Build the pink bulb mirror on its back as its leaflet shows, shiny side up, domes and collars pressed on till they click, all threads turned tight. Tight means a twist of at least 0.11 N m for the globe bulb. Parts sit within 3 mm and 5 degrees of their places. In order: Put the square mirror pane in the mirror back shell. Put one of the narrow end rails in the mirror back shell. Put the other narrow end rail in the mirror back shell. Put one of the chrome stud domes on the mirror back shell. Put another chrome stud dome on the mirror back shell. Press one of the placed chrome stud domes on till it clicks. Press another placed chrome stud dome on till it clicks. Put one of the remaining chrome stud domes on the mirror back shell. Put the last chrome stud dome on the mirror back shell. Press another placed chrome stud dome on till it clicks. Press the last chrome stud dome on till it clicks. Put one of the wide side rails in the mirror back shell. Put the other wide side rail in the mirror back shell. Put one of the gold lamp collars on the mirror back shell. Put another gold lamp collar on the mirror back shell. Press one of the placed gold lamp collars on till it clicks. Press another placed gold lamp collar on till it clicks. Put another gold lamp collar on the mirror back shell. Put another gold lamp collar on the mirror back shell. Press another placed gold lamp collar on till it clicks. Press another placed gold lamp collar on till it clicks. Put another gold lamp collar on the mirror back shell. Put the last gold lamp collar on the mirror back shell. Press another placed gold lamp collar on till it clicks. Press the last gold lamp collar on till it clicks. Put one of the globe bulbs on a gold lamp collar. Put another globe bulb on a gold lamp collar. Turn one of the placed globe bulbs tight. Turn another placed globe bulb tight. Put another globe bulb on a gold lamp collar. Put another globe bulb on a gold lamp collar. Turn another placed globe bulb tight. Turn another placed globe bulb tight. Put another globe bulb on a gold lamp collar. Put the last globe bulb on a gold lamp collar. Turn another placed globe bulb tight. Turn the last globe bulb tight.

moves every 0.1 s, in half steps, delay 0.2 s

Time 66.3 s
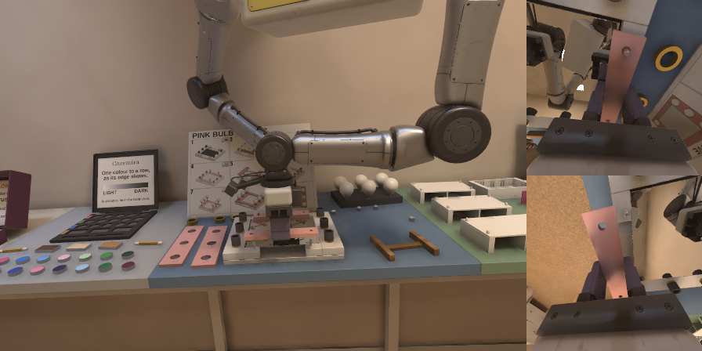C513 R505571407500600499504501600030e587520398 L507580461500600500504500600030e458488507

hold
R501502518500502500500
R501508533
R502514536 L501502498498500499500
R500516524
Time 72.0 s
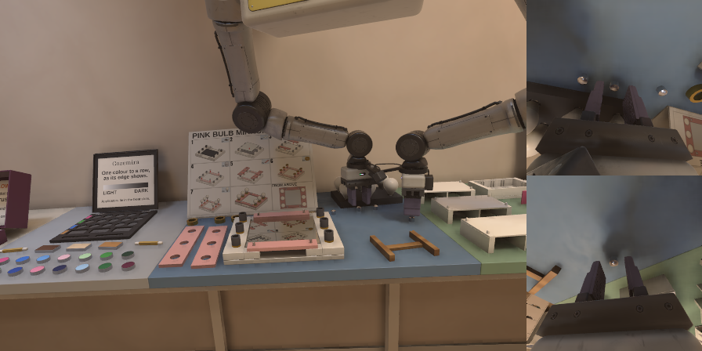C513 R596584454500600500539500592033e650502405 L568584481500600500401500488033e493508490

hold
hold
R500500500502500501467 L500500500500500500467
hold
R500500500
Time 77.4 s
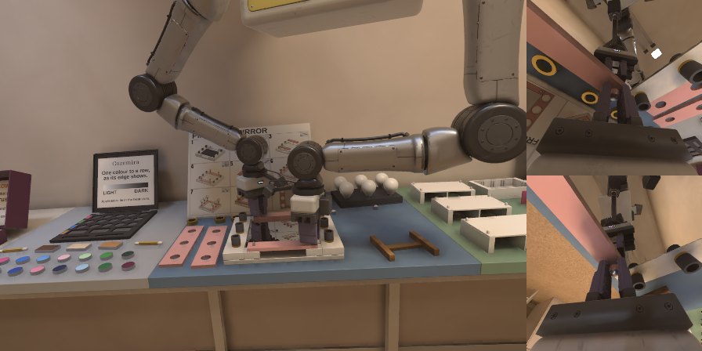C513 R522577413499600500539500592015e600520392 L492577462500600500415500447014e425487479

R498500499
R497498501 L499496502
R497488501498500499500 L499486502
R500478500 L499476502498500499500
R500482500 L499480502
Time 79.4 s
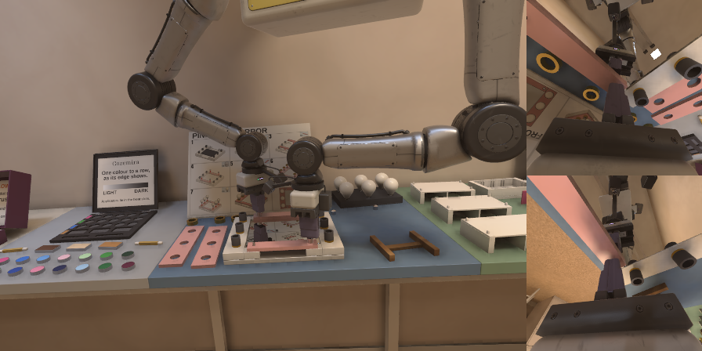C513 R522575413500600500539500592000e600520392 L492575462500600499415500447000e424485480

hold
hold
R500508500e501502507 L500508500
R505486502500502500533e508500506 L504488502500498500533
R532472516500514500500 L527474508500488500500
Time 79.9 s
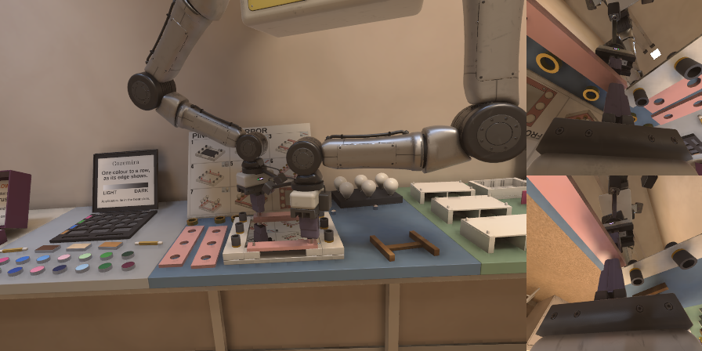C513 R522575413500600499539500592000e600520392 L492575462500600499415500447000e424486480

R563466535502526501500 L554468515500476500500
R591480547502532501500 L581482520500470500500
R600492551500534500500 L590496524500468500500
R600500551500534500500 L592504525500466500500
R600502551500536500500 L590508524500466500500
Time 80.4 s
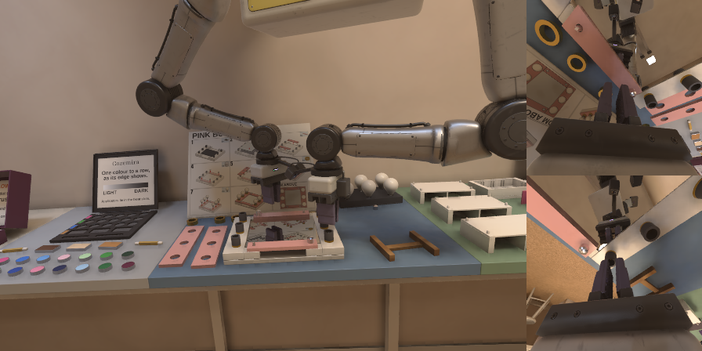C513 R539569422500600500559500581018e613518390 L506570466500600500427500431020e432493480

R600502551500536500500 L592508525500466500500
R600502551500534500500e564478500 L592508525500466500500
R597504552501534498500e560478502 L592508525500466500500
R592502549501534498500 L590508524500466500500
R574502539500526500500 L582510523500466500500
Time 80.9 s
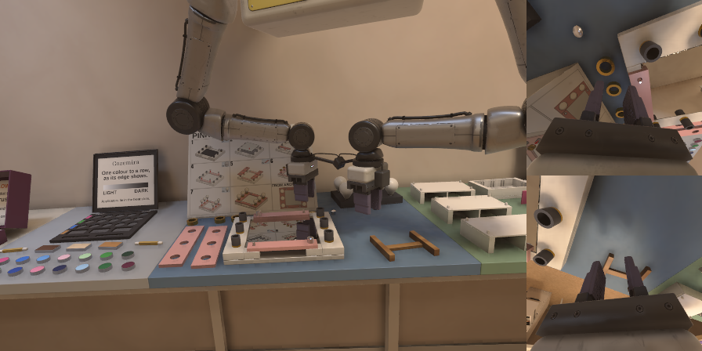C513 R565570436500600500581500558033e631513388 L531572473500600499453499412033e452506479

R554502526500518500500 L571516518500470500500
R527502514500510500500 L549520513502476501500
R507502503 L527522508502482501500
L509516504
hold
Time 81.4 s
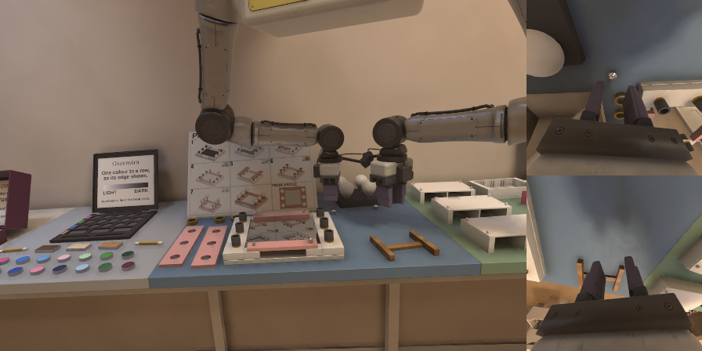C513 R577570442500600500589500545033e637510388 L547576477499600500476500403033e467512476

R500500500 L501500498501500498500
hold
L500504500
L502522501
L503542499
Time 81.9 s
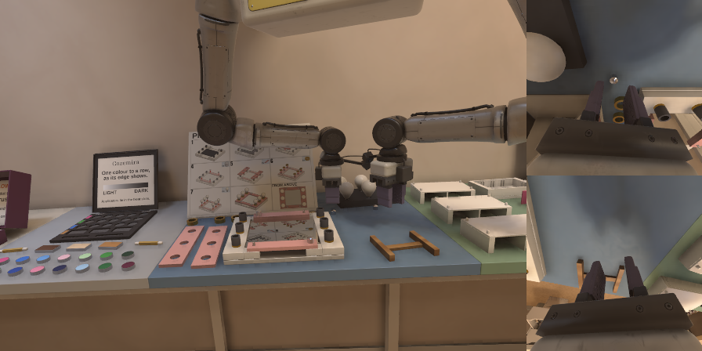C513 R577570442500600500589500545033e637510388 L547577477500600500477500403033e468512475

L501548498498500499500
L500540500
L500522500
hold
hold
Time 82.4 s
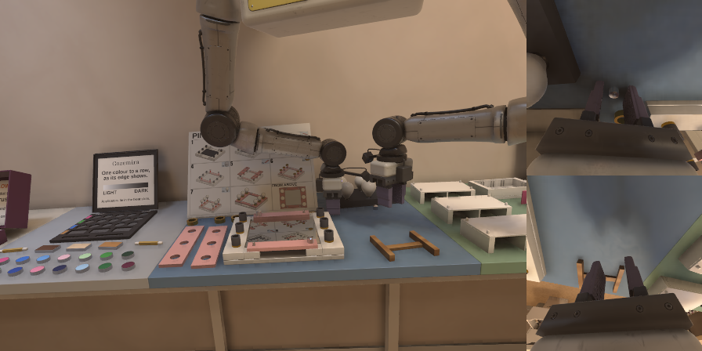C513 R577570442500600500589500545033e637510388 L548587477500600499477499403033e470514473

L499500502500500500467
hold
hold
hold
hold
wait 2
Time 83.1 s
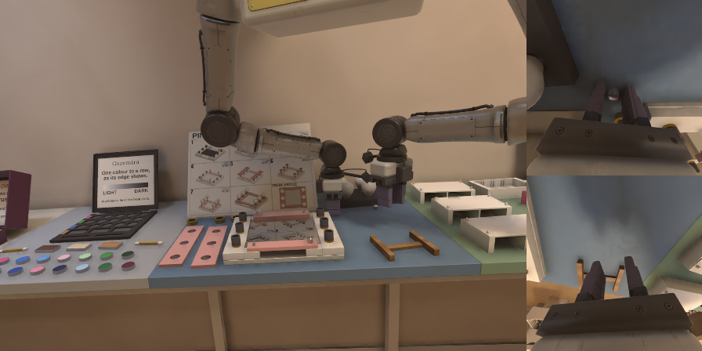C513 R577570442500600500589500545033e637510388 L548587477500600499477499403020e470514473

hold
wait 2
R502504525 L500488500
R503510552 L499474497
R505514579 L492448494
R507516588 L482428481
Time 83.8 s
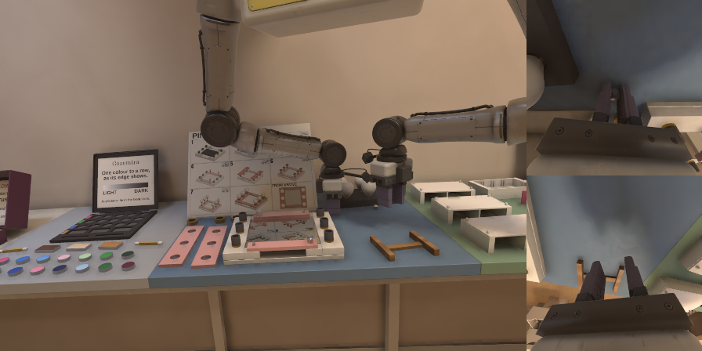C513 R578570445500600500589500546033e636511392 L548585476501600499477499403014e469513474

R507516593 L461434459
R505514592 L443456440
R505514588 L430478425
R506514581 L428490420
R507512564 L428494420
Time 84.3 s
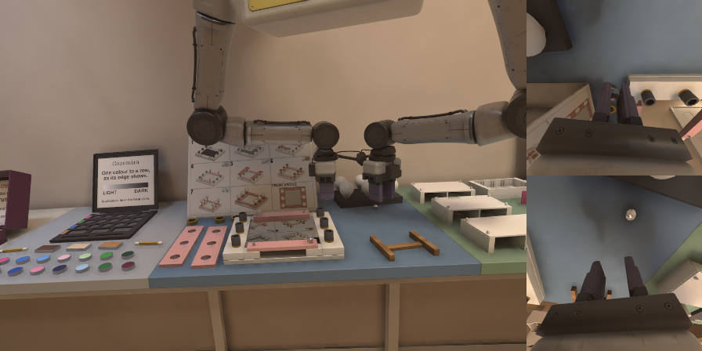C513 R579575469500600499589500545033e630513409 L538571467501600499477500403014e456511470

R505508544 L429494423500500500500e438480468
R502504521502500501500 L429496423e439476469
R501500507 L429496423e441474465
L430496421e442472463
L429494423
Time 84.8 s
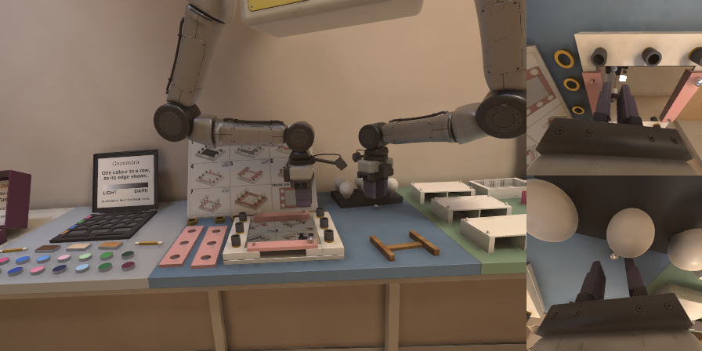C513 R581577481500600500589500545033e627512416 L519569447501600500477500403014e439505461

L428494425
L428496425
L431498424
L434500427
L445510441
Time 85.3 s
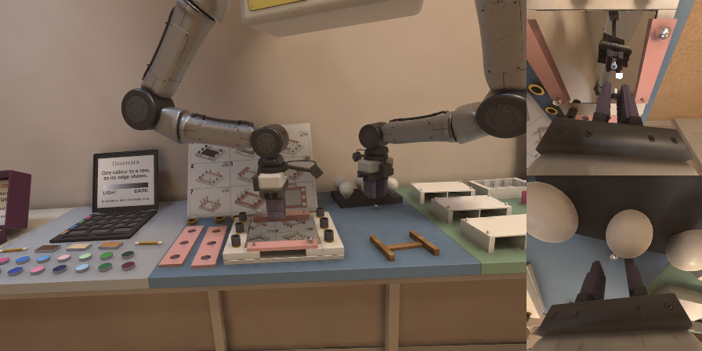C513 R581577481500600500589500545033e627512416 L500568426501600500477500403014e425496451

L459522458
L479528478
L494524493
L502514501
L501506503
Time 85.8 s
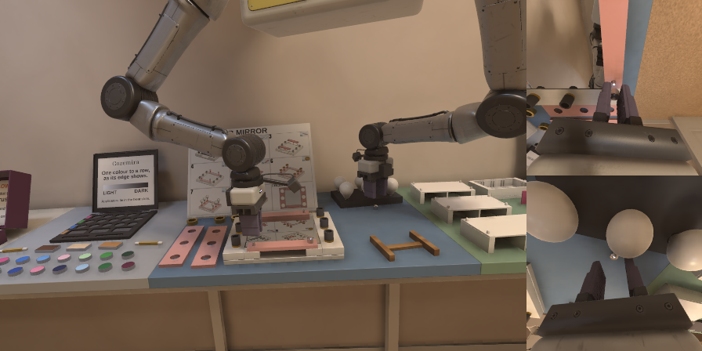C513 R581577481500600500589500545033e627512416 L489572414501600500477500403014e421494446

hold
hold
R500524500 L502502501
R500546500 L501506503
R499550497 L501508503
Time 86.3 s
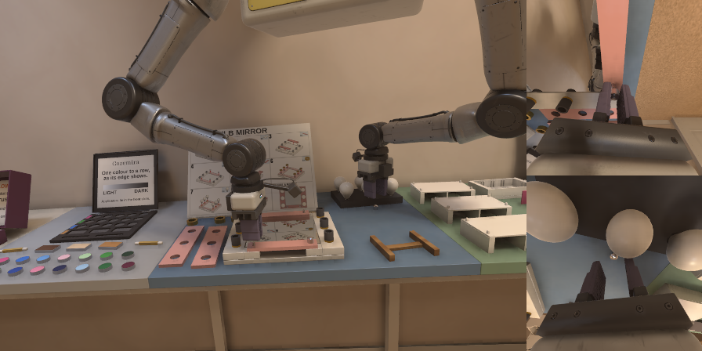C513 R581579481500600500589500546033e627512416 L490574415501600500477500403014e422494446

R500540500 L502508501
R500522500 L502510501
L500510500
L498510499
L500510500
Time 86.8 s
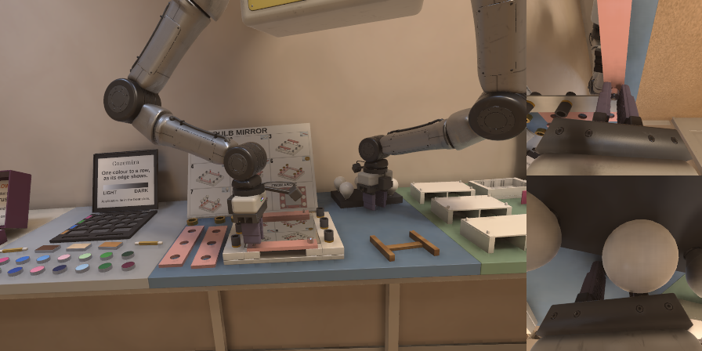C513 R580586481499600501589500546033e624513417 L490576415501600499477500403014e423495446

Le503504508
R502504496496500498500
R503504497496500498467
hold
hold
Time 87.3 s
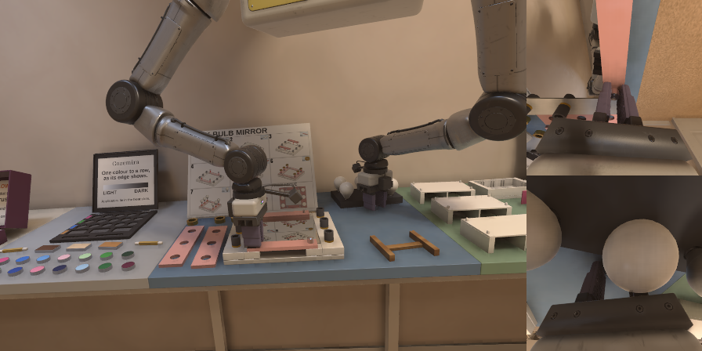C513 R580586481500600501589500546033e624513417 L490577415501600499477500403014e423495447

hold
hold
hold
hold
hold
